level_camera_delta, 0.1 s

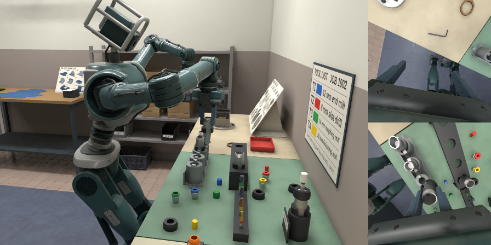R 88 298 1062, 0 100 0, 91 0 -41, 32. L 18 282 1491, 0 100 0, 3 0 -100, 110. Base. Camera 512, 0 27 96, 100 0 0

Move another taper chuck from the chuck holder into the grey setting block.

R480504504499518500468 L500500500 B500500500
